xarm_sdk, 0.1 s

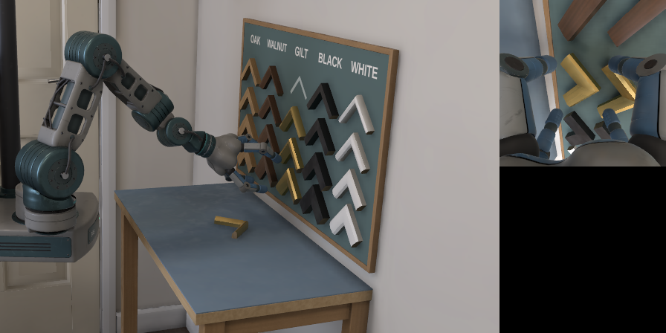R 593 96 153, 87 28 -41, 49 -57 66, 98, tips 0 -59 157, 58 0 157, 0 59 157, -58 0 157. Base. Camera 406 -1628 641, 9 96 -27, 100 -7 5
arm.set_servo_cartesian([592.7, 96.0, 153.1, 121.9, -39.1, 86.3])
arm.set_gripper_position(521)
arm.move_thumb(0.0, -58.7, 157.2)
arm.move_index(58.4, 0.0, 157.4)
arm.move_middle(0.0, 58.7, 157.3)
arm.move_ring(-58.4, 0.0, 157.2)
base.move(0.0, 0.0, 0.0)

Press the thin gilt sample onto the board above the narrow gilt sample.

arm.set_servo_cartesian([585.3, 96.7, 137.1, 133.8, -34.5, 80.1])
arm.set_gripper_position(524)
arm.move_thumb(0.0, -58.8, 157.2)
arm.move_index(58.9, 0.0, 157.4)
arm.move_middle(0.0, 59.7, 157.4)
arm.move_ring(-58.9, 0.0, 157.2)
base.move(0.0, 0.1, 0.0)
